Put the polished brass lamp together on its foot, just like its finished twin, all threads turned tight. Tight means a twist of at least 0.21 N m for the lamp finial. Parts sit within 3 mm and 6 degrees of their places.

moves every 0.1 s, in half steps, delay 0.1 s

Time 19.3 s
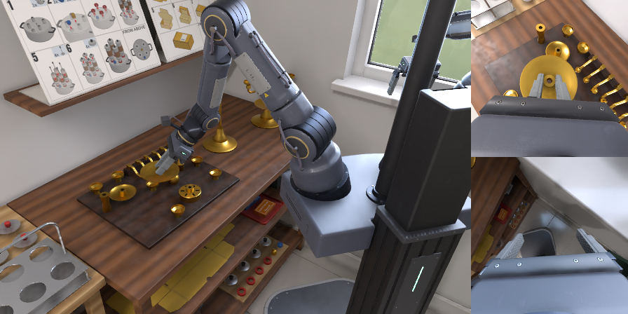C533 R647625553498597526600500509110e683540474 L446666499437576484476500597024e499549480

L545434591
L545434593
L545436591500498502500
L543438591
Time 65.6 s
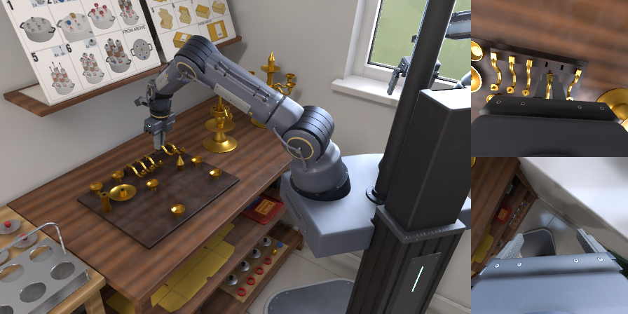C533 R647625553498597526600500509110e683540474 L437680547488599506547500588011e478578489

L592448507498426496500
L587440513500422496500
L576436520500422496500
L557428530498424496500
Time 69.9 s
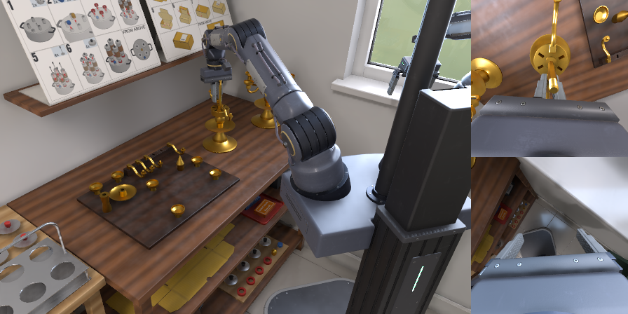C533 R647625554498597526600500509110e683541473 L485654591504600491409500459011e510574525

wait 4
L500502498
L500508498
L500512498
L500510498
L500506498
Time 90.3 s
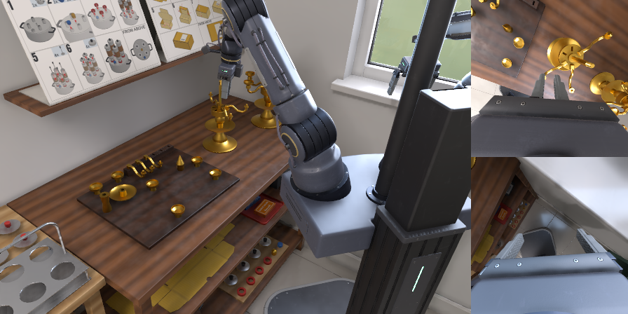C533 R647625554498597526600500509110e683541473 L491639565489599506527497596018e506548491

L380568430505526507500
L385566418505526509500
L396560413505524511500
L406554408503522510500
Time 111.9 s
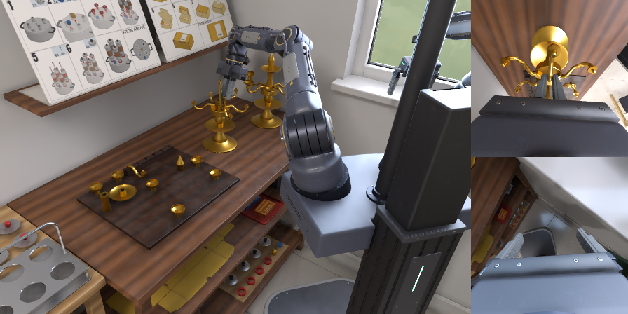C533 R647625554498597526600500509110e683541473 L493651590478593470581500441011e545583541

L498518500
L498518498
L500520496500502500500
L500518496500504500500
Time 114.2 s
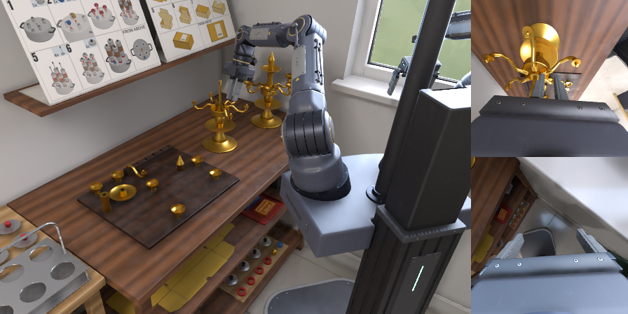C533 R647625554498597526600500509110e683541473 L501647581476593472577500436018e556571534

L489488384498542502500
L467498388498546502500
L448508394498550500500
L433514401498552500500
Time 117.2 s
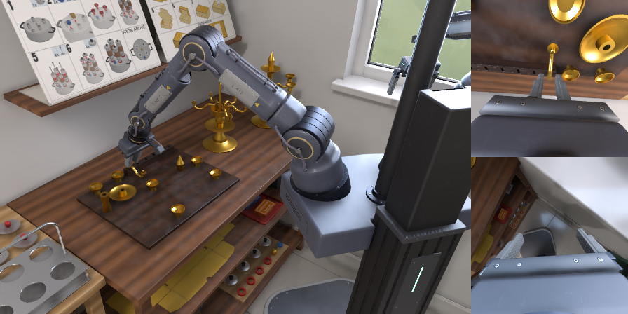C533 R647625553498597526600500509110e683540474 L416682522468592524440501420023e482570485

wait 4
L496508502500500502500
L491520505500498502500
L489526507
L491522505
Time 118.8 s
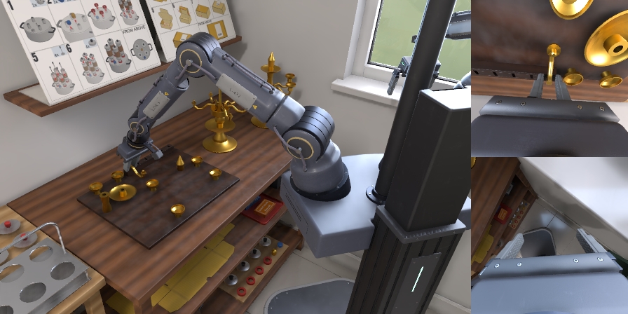C533 R647625553498597526600500509110e683540474 L413688524467591524441500420012e479575488

hold
hold
hold
L502482500
L502466500
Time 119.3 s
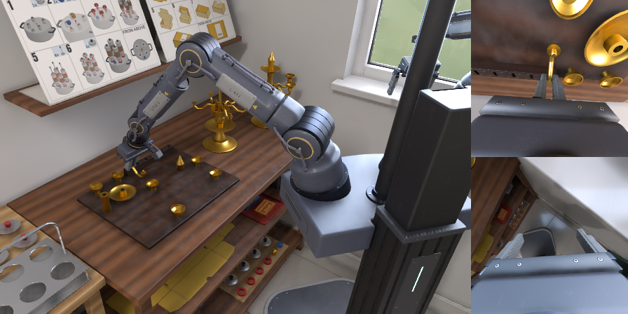C533 R647625553498597526600500509110e683540474 L413688524467591524441500420011e479575488

L506456503500502500500
L512454505500506500500
L530456521500518500500
L552456541500532500500
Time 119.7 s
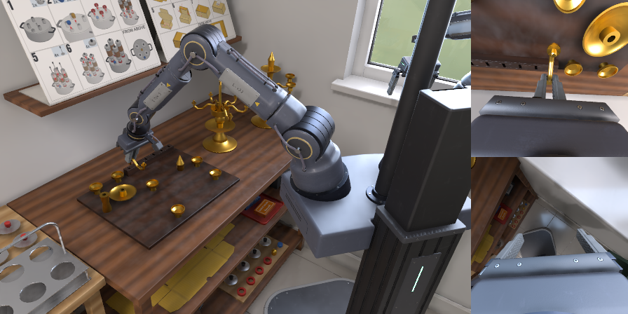C533 R647625553498597526600500509110e683540474 L416678526469591526436500423011e483568486

L575452560500546500500
L588448567498556500500
L595446572498560498500
L595450572498558498500
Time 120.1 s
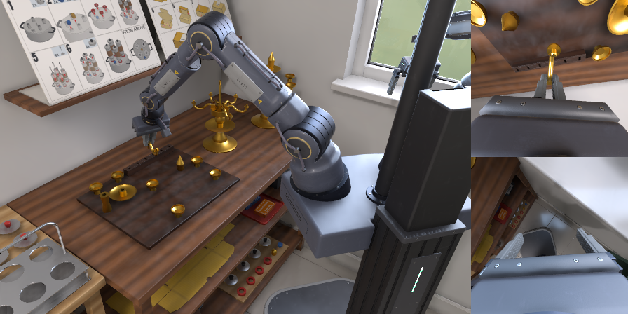C533 R647625553498597526600500509110e683540474 L431669538479592534414499449011e487562483

L594452569498558500500
L594452569498558500500
L597450572500558498500
L596454570500558498500
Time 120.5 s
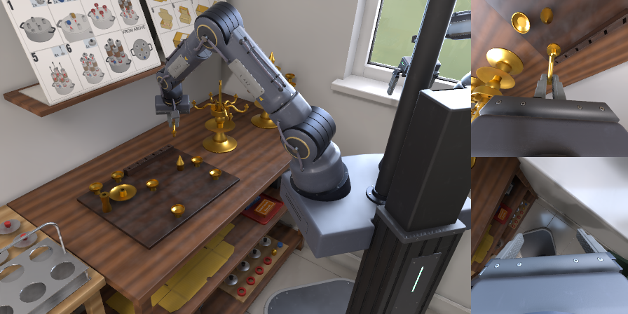C533 R647625553498597526600500509110e683540474 L451659554495592538401499490011e492556483

L596458570498560500500
L598462570498562500500
L594472567498558500500
L588482561500554500500
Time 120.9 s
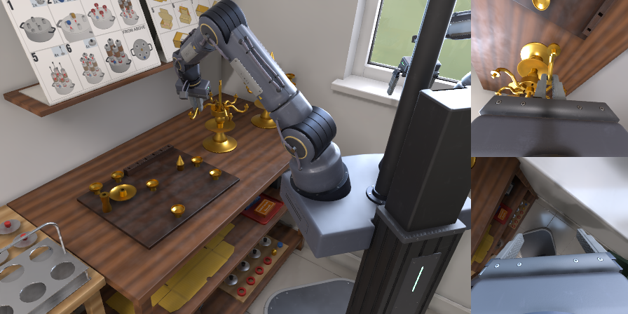C533 R647625554498597526600500509110e683540474 L474650571514593534408500539011e494557489

L568494547500542500500
L541504528500526500500
L519504510
hold
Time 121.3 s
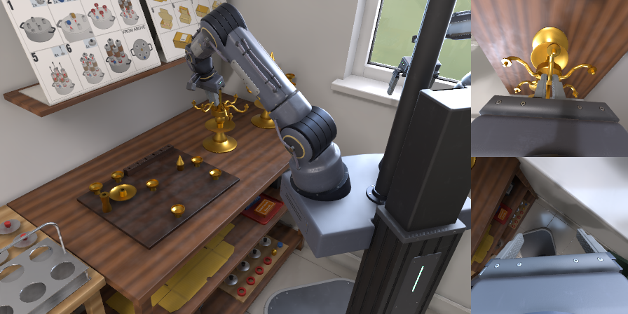C533 R647625554498597526600500509110e683541473 L485650578521593530419500558011e494560494

L500498498500500500500
hold
hold
hold
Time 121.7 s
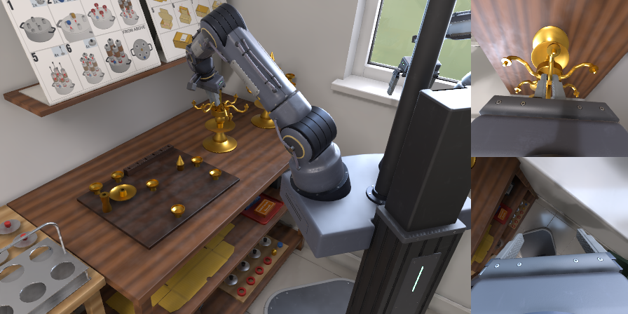C533 R647625553498597526600500509110e683541473 L484651578521593530419500558011e494560494

hold
hold
hold
L500498498
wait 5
L500504498
L500512500
L500516500
L500516498
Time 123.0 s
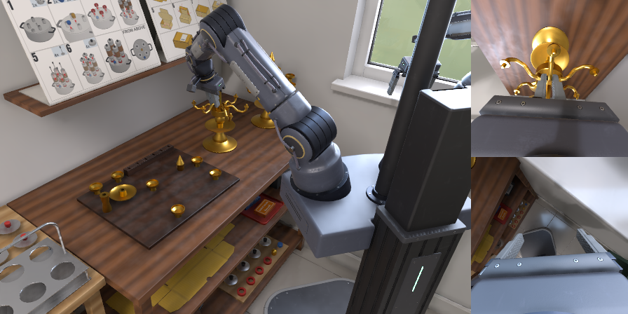C533 R647625553498597526600500509110e683541473 L484653578522593530419500558011e493560495

L502518496
L502516498
L502510498
L500502498
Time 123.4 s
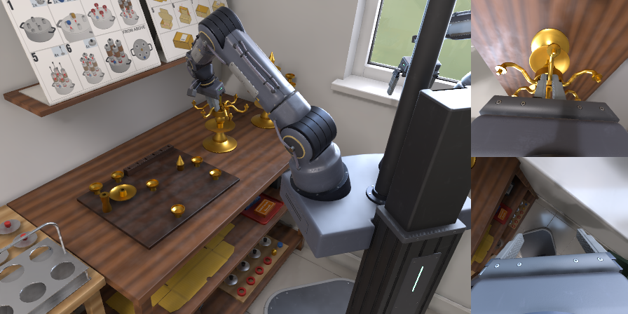C533 R647625553498597526600500509110e683541473 L484656578521593530419500558011e493562496

hold
hold
L502498498500500500510
L502498498500500500507
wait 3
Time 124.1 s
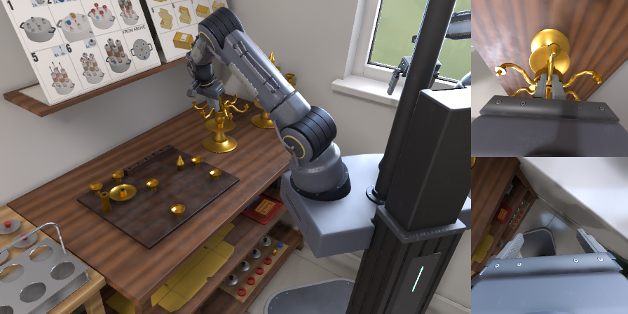C533 R647625553498597526600500509110e683541473 L484657578521593530419500558011e492562496

hold
hold
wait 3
L497486494
L493470487
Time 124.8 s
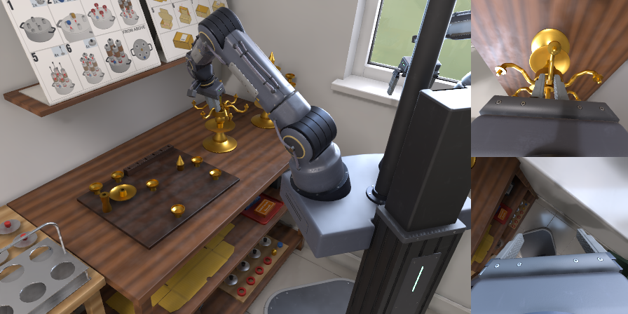C533 R647625554498597526600500509110e683541473 L484656578522593530419500558018e493562496

L494452477502502502500
L499444466502502502536
L503456444500504500500
L505480424498506500500
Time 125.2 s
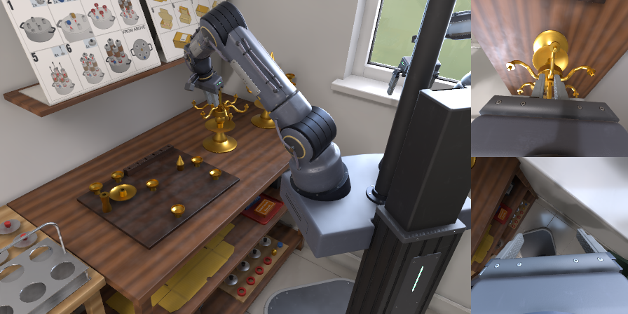C533 R647625553498597526600500509110e683541473 L483646572521593530419499559018e495555487

L505508406498506500500
L508528398498506500500
L508542396498508502500
L508550398500508502500
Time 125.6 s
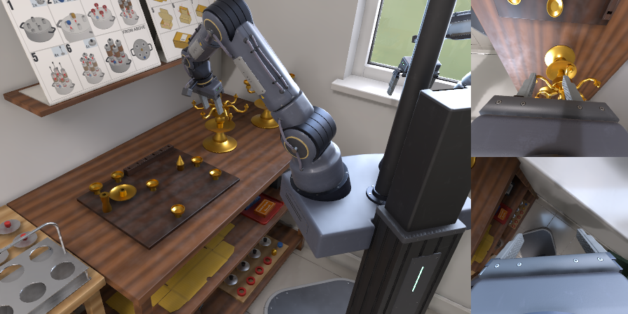C533 R647625553498597526600500509110e683540474 L485650552522593528422500563054e497550475

L506560402500506500500
L505568406498506500500
L506576418498506502500
L505586428498506502500
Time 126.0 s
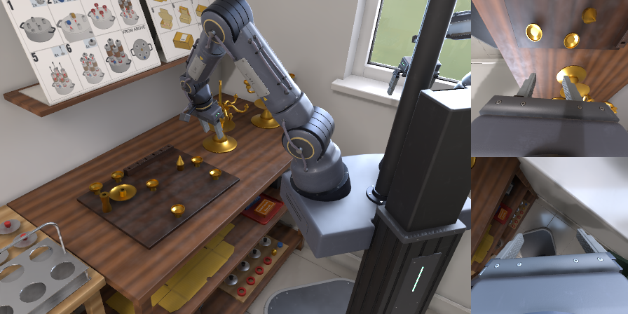C533 R647625553498597526600500509110e683540474 L486663532523594527425499567054e495551469

L503590444
L504584458
L503564474500502500500
L501540486
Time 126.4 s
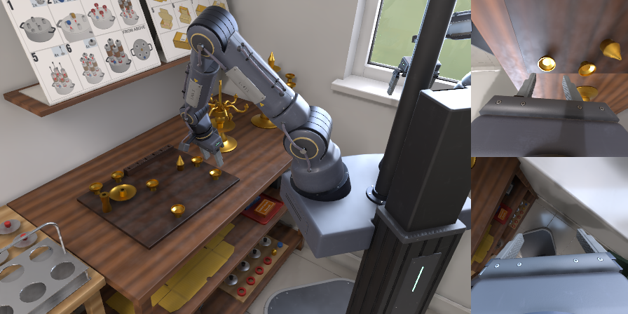C533 R647625553498597526600500509110e683540474 L486682521523594525427500568054e486560470

L501518494
hold
hold
hold
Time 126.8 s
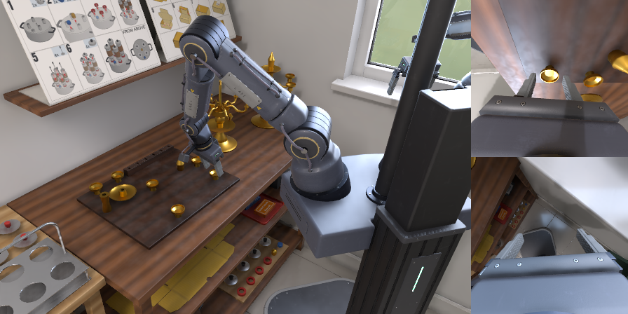C533 R647625553498597526600500509110e683540474 L486686520523594525427500569054e484562470

hold
L506508505
L509518509498500500500
L509522509
L507520507
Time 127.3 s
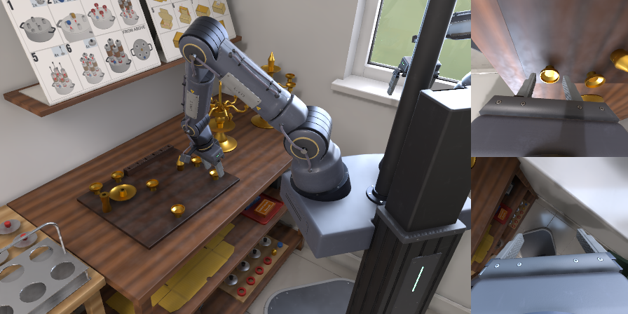C533 R647625553498597526600500509110e683540474 L487688521523594525427500569054e483563472

L504512502
hold
hold
L500498498500498500460
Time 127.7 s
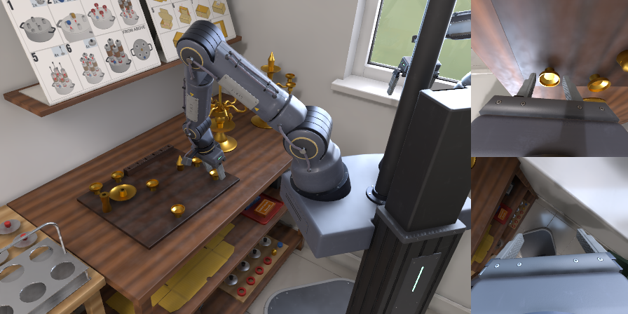C533 R647625553498597526600500509110e683540474 L488691522524594524427500569054e482565474

L502498498500498500460
L502498498500500500460
L502498500500500500460
L500498500500500500490
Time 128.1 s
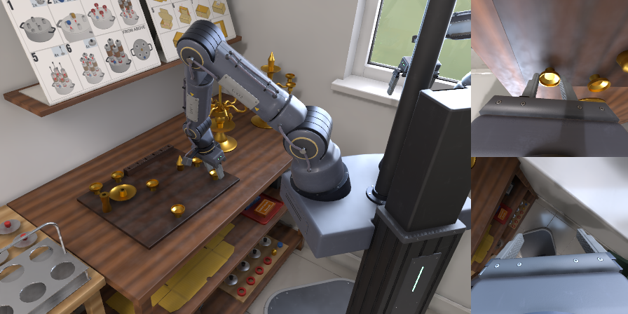C533 R647625553498597526600500509110e683540474 L488691522523594524427500568041e482565474

L500498498500500502490
L500498498500500502490
hold
hold
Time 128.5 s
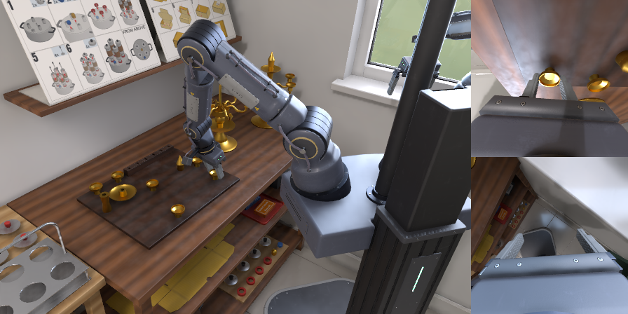C533 R647625553498597526600500509110e683540474 L488691522523594524427500568041e482565474

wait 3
L504486498
L510470499
L526450499
L542430502
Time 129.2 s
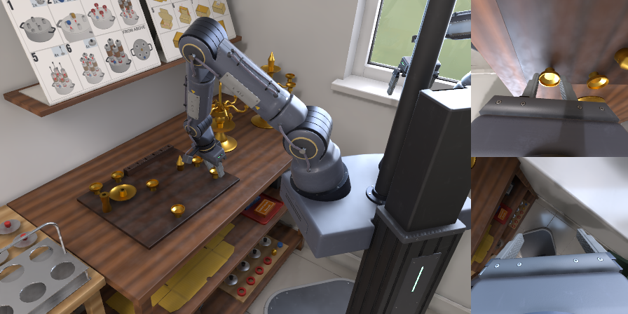C533 R647625553498597526600500509110e683540474 L489687522523594524427500568041e486560473

L553416517
L557408534
L553412553
L548418569
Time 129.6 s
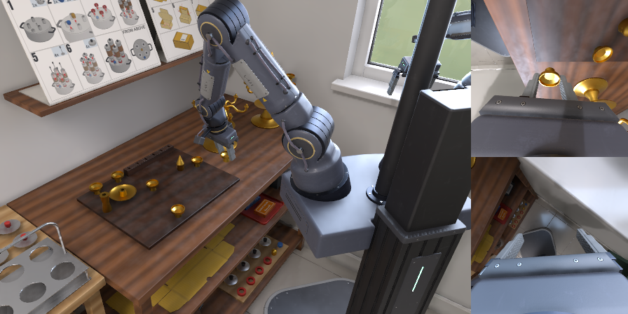C533 R647625553498597526600500509110e683540474 L500669527522594524427500568041e500547471

L540424582
L533432590
L529438597500498500500
L524444603
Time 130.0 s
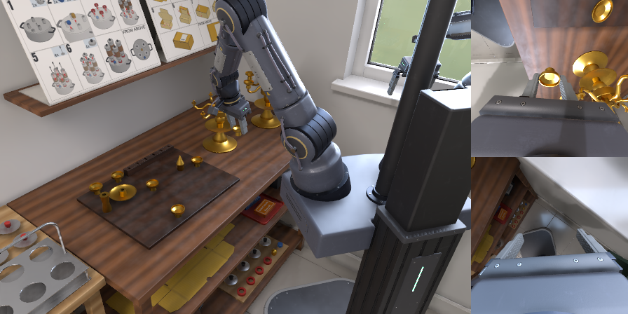C533 R647625553498597526600500509110e683540474 L508653545522594524427500568041e505544476

L520448606
L516454608
L509460609
L503468611
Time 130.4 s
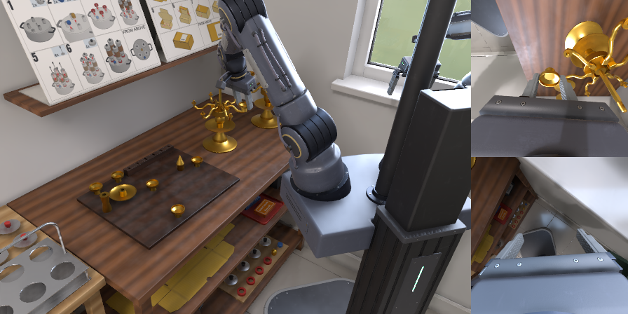C533 R647625554498597526600500509110e683540474 L512643568522595524426501568041e505548489

L493480614500498500500
L483492613
L472508604
L463518591
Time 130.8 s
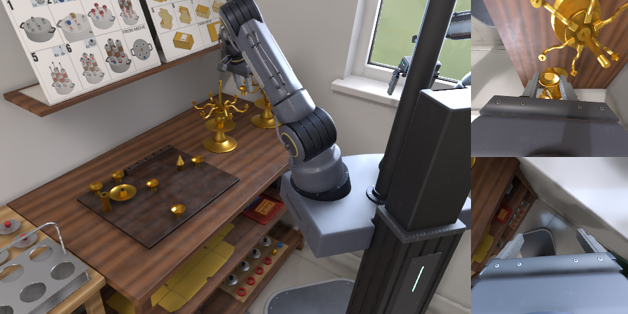C533 R647625554498597526600500509110e683541474 L511640590522595523426501567041e504556503

L466522565
L474518538
L486508515
hold
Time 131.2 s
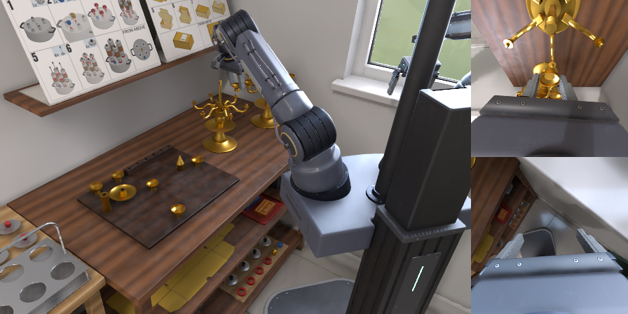C533 R647625554498597526600500509110e683541473 L504644605522595523426501567041e504569517

hold
hold
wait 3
L500506498
L502512498502500500500
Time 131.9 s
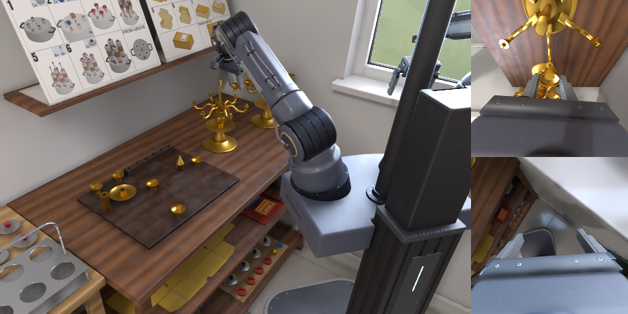C533 R647625554498597526600500509110e683541473 L504644606522595524426500567041e504569517

L502516498
L500514498
L500514498
L500512498
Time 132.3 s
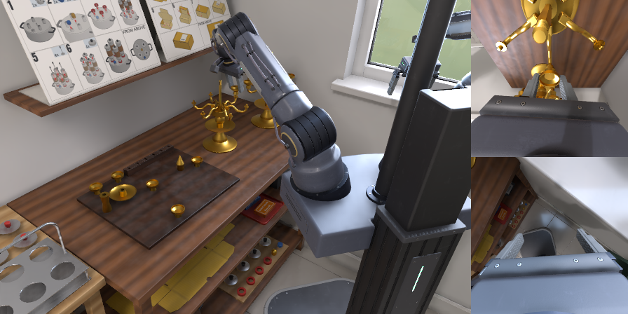C533 R647625554498597526600500509110e683541473 L504648605522594524426500567041e503570517

L500508496
hold
hold
L500498498500500500511
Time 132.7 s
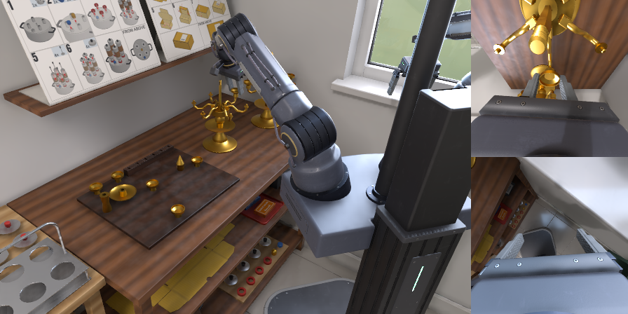C533 R647625554498597526600500509110e683541473 L504650605522594524426500567041e503570517

hold
hold
hold
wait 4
L501486494
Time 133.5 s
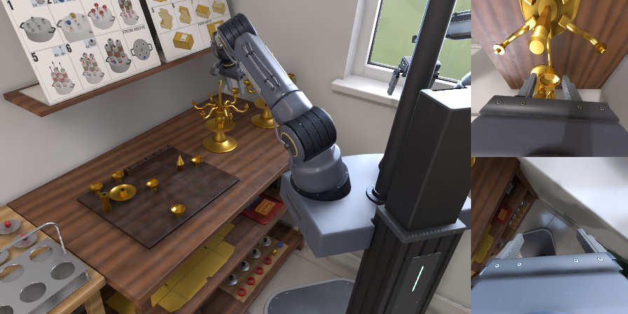C533 R647625554498597526600500509110e683541473 L504650605522594524426500567052e503570517

L499472488500500498500
L507464471
L515466449
L516472419
